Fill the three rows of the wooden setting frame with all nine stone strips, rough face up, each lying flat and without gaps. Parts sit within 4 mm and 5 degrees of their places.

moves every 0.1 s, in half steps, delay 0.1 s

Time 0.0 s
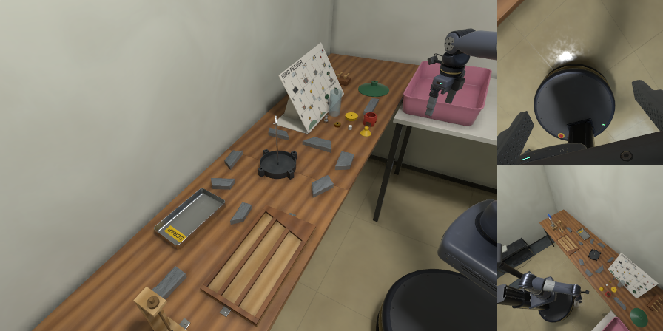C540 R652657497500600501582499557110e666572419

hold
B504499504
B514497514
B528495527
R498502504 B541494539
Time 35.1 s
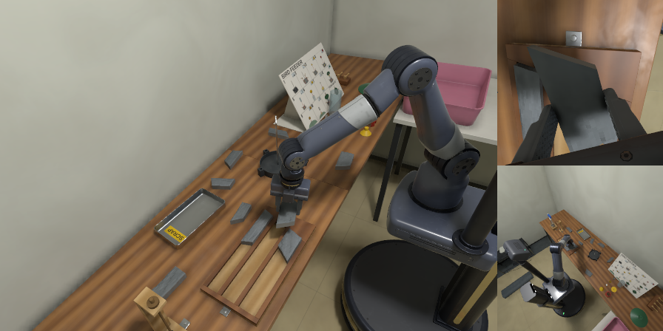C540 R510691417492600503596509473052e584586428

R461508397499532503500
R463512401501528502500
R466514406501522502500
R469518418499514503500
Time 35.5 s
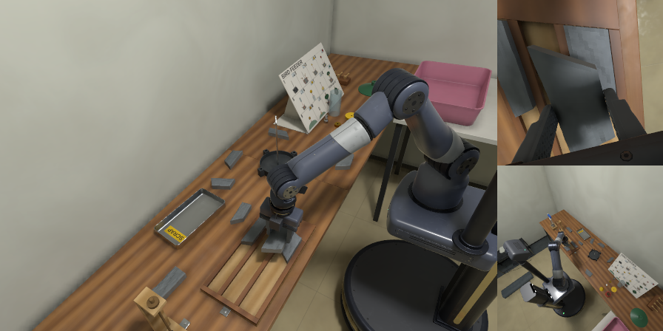C540 R500694392492599506585510449052e574598414

R479518443499508503500
R490516469
R497506488
R499500498
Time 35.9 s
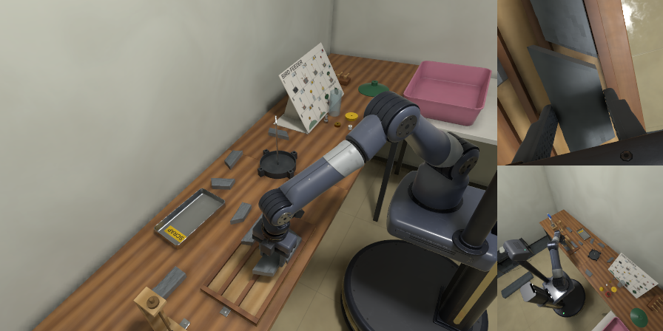C540 R496698381491599506582511444052e570604409

hold
hold
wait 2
R504496502
hold
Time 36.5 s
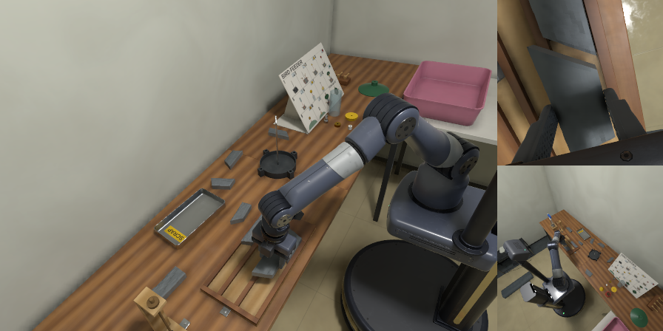C540 R495698381491599506582511445052e570604409

R502496503
hold
hold
hold
R506510501
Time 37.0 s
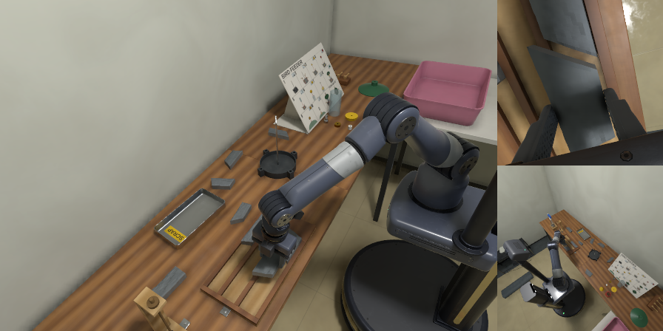C540 R496698381491599506582511445052e570603409

R507524500
R506528499
R504522500
R504518502
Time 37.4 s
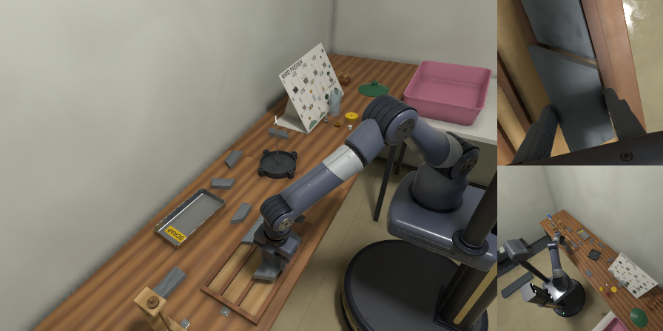C540 R496703381491599506582511445052e569605408

R502514503
R503506501
R503502498499500498500
R503502498497500495500
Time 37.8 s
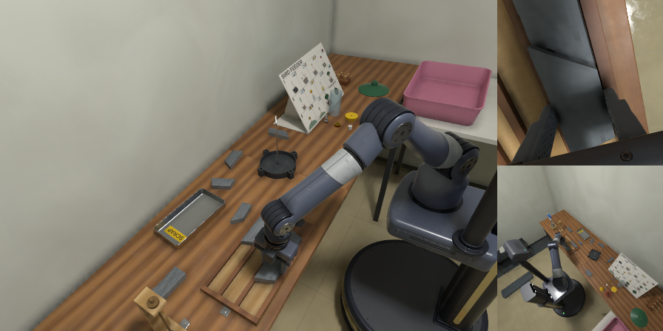C540 R497706381491599506583511445052e568606408

R501506502494500490500
R502508503493500488500
R502506503492500491500
hold
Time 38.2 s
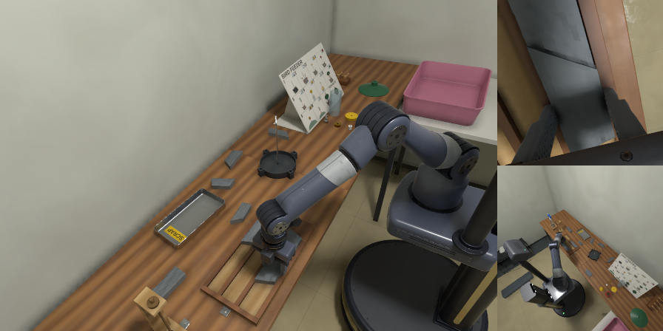C540 R496708381498600501583502444052e566609409

R501498502499500498500
hold
hold
R501498502500500500510
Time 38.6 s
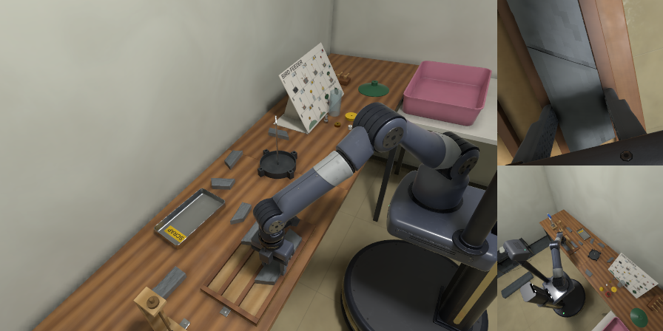C540 R496708381500600500583500445052e565610409

R501498502500500500505
hold
hold
hold
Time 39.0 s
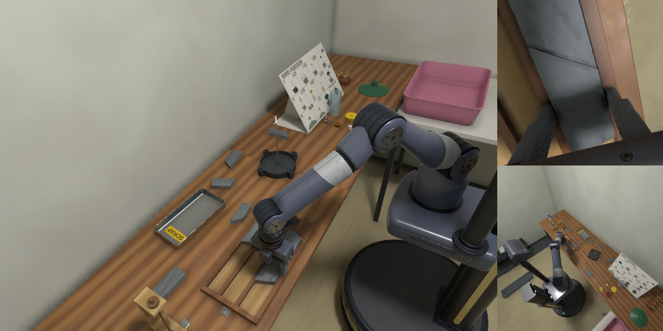C540 R496708381500600500583500445057e565610409

hold
R503486501
R504470500
R518458491
R536454478
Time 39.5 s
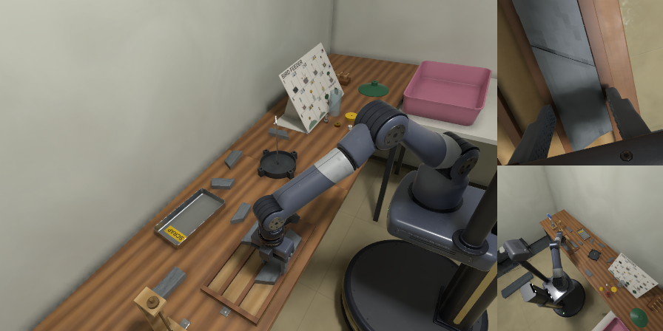C540 R498703380500600500583500445057e567607410

R560454461
R579460449
R583470447
R577476450
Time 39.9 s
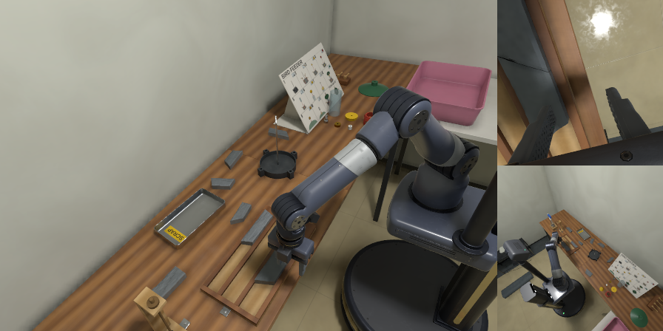C540 R513695370499600500583501445057e578597407

R559486462
R538494477
R517498490
hold
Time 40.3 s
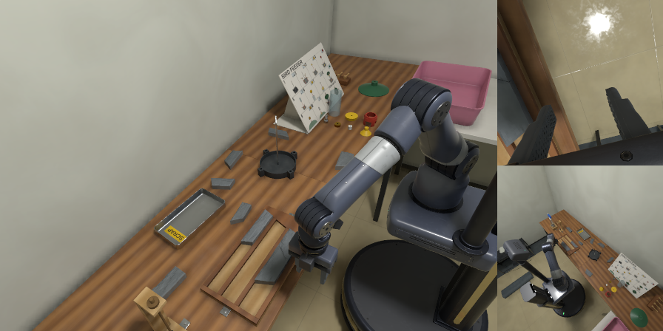C540 R521693365499600500583501445057e583594405

hold
hold
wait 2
B503506500
B508516501
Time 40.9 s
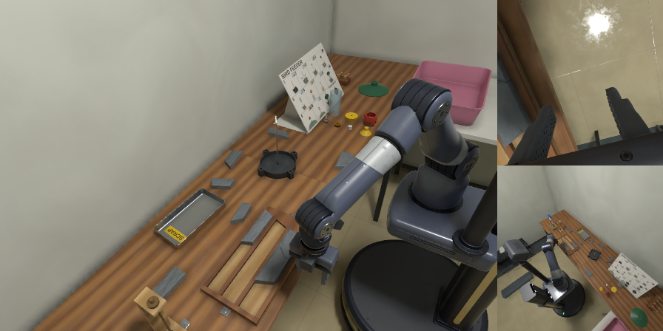C540 R521693364500600500583500445057e582594404

B514527501
B519537501
B523545501
B526551501
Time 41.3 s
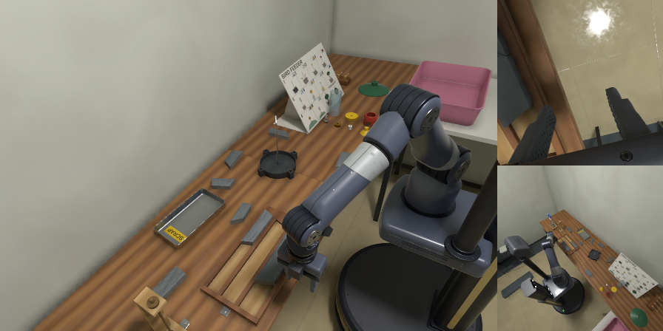C540 R511693358499600500583500445057e573594398

B529555501
B530556501
B529556501
B527553501
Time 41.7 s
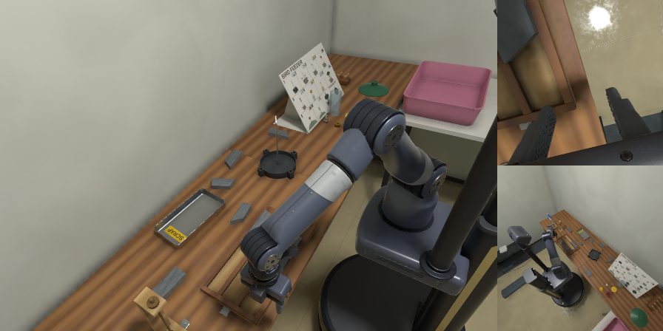C540 R488694345500600500584500445057e550594386

B525548502
B521540501
B516532501
B511522500
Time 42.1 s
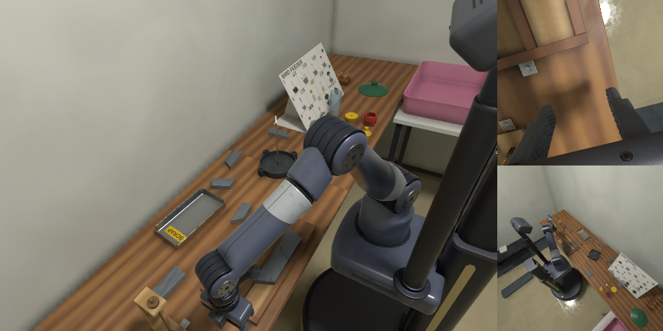C540 R466694333500600500584500445057e526594373

B506511500
hold
hold
hold
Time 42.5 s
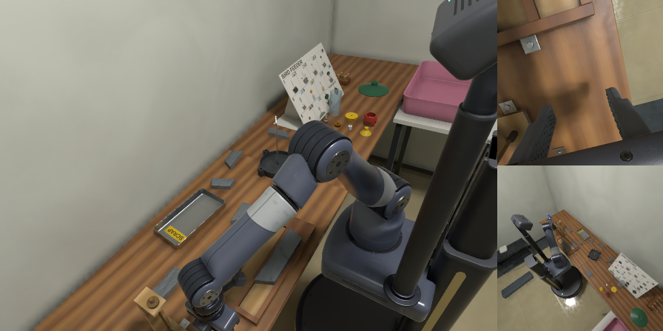C540 R462693331500600500584500445057e523594371

hold
hold
hold
R505500516500500500497
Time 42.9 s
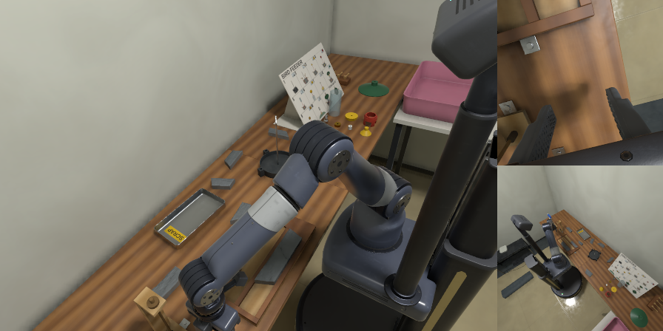C540 R462693330500600500584500445057e523594371

R508500533
R512500558
R517502581
R518502599
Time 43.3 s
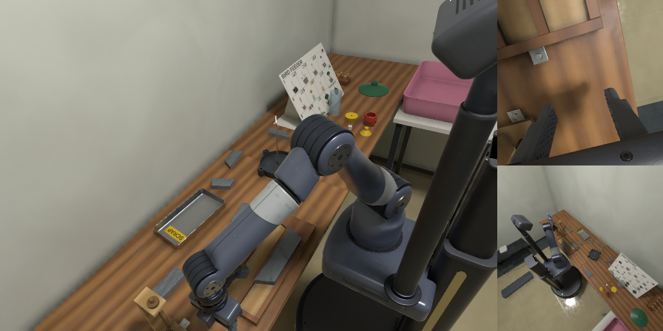C540 R463694337500600500584500445054e525591375

R519502608
R519500611
R519500611
R518500609
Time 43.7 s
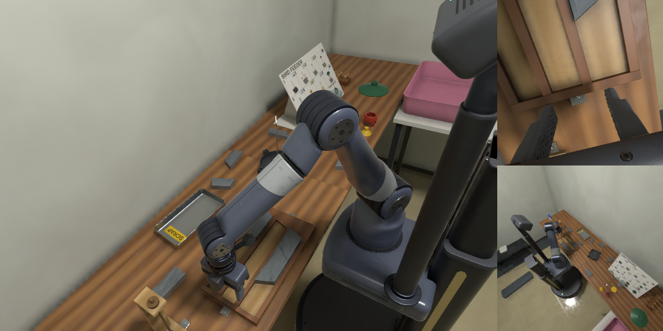C540 R468695363500600500584500445054e530583388

R516500610
R515500608
R514500611
R514500611
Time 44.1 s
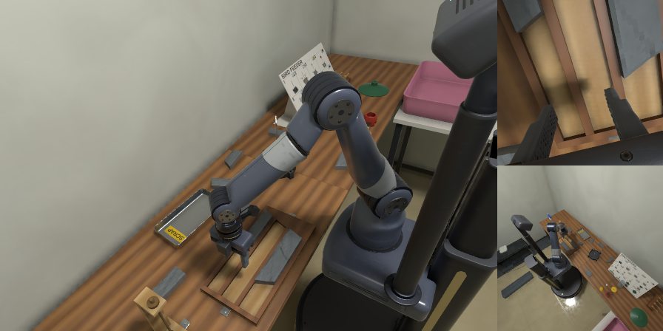C540 R471695386500600500584500445054e533580399

R513500609500500500500
R513498609
R511498610
R512498612
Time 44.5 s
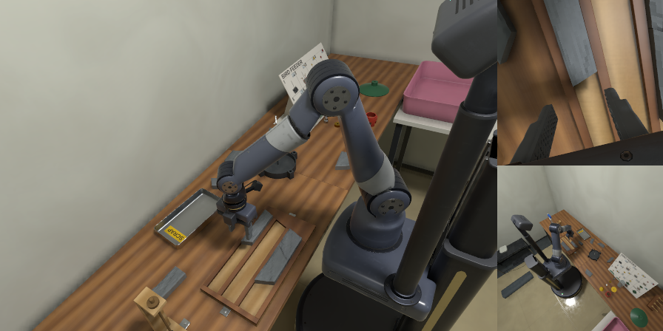C540 R473695410500600499584500445054e535579409

R512498612
R513498609
R510500609500496500500
R510500609500486500500
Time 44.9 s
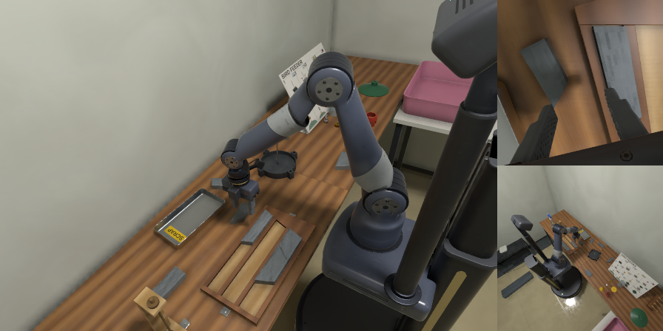C540 R476695434500600499584500446054e535580418

R511498610500478500500
R513498605502470499500
R511500599502464499500
R511500594500462500500
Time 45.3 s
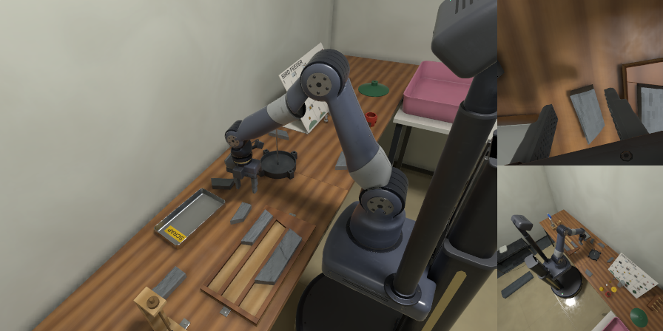C540 R478695454500600499591499459054e534582426

R511498594500462500500
R512498596502460499500
R511500594502460499500
R514502595502462499500
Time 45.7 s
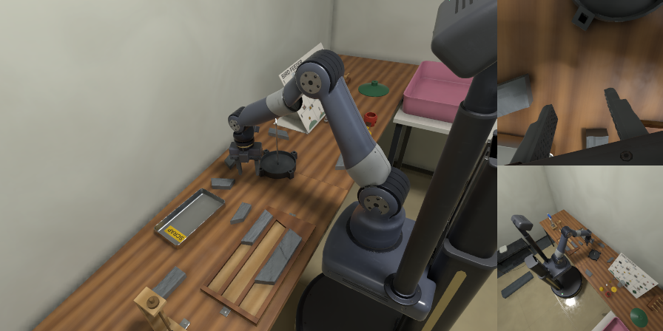C540 R480695478502600499600498490054e533587439

R514502595502462499500
R515500594501462497500
R516500596501462497500
R518502594502462499500
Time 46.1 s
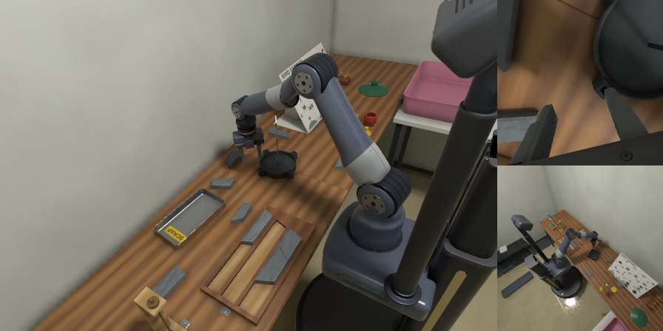C540 R483695496503600500599497515054e532592447

R519504592500462500500
R523504591502462499500
R526506592502462499500
R528506591503460501500
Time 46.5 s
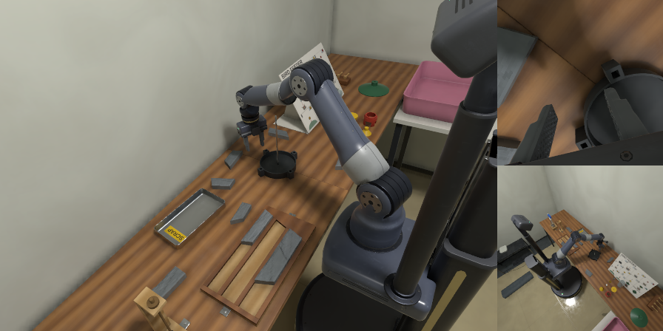C540 R487696519504600502589496546054e532602461

R532508591503460501500
R534510587502462499500
R540514584502464499500
R547518581502464499500
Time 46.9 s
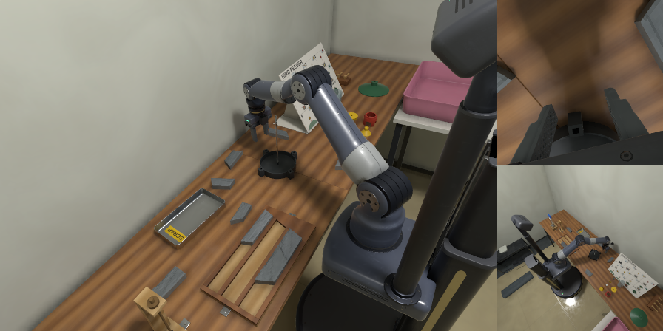C540 R494699538504600503572495569054e535612471

R554520580503464501500
R562524570503470501500
R565526556502480499500
R552522536502488499500
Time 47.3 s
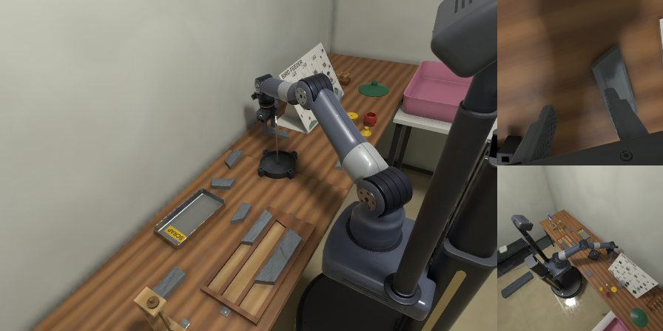C540 R504703553503600505555494583054e539620478

R535516519
R515504505
R504500500
hold
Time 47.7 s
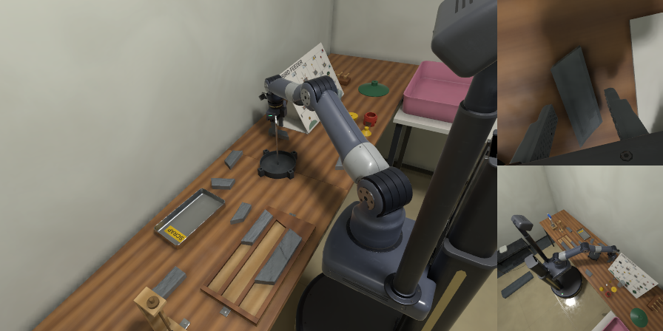C540 R512707559503600506550493586054e543623482

hold
R501498497
hold
R501502497
R501508497
R501516497
R502520499
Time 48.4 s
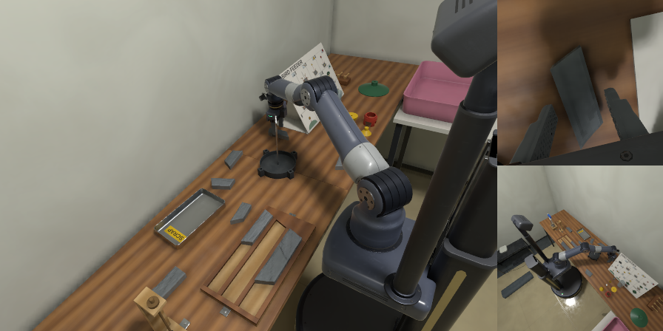C540 R512708559503600506550493586054e542624482

R502518499
R502512499
hold
hold
